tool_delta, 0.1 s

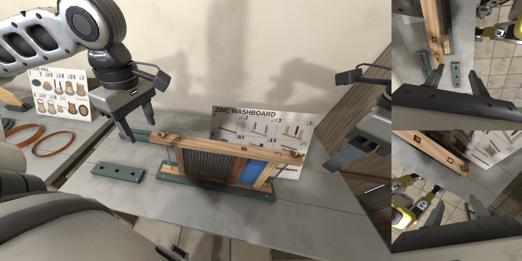R 297 228 153, 0 100 0, 84 0 54, 60. L -138 228 238, 0 100 1, -47 1 -89, 60. Base. Head 24 45. Camera 583, 0 70 71, 100 0 0

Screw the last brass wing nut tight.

R489494494500499500500 L500513494499500500500 B500500500
